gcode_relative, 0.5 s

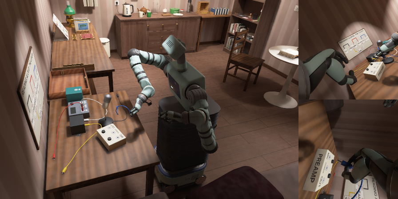R 504 148 159, 77 -6 -64, 27 93 24, 1, tips 15 31 89, 15 50 91, 6 38 53. L 379 382 263, 47 -46 -76, -79 17 -59, 15, tips 14 -20 91, 14 -59 92, 5 -37 62. Base. Camera 772 1215 998, -29 -78 -55, -94 33 4

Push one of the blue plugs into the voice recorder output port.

T1 G91 G1 X-5.2 Y-43.2 Z9.2 A-13.7 B-8.0 C11.2 S0.0
